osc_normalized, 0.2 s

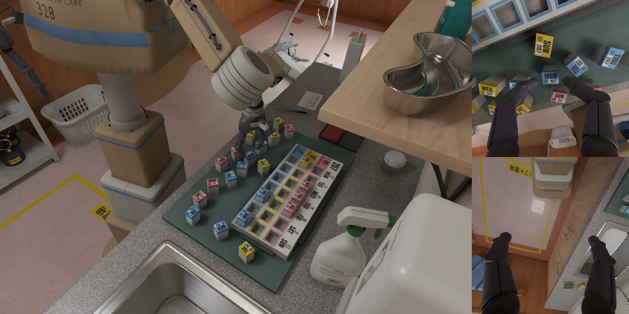R 283 -12 1274, 0 0 -100, 0 100 0, 126, tips 0 -74 146, 0 74 147. L 2 463 989, 0 0 -100, 86 -51 0, 40, tips 0 29 146, 0 -28 146. Base. Camera 671 660 1640, -67 -25 -70, -35 94 1

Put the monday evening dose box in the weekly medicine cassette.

[0.002, 0.000, -0.001, 0.000, 0.000, 0.000, -1.00, 0.000, 0.000, 0.000, 0.000, 0.000, 0.000, 0.004, -0.003, -0.004, 0.000, -0.002, -0.006, 0.37, 0.000, 0.000, 0.000, 0.000, 0.000, 0.000, 0.000, 0.000, 0.000]
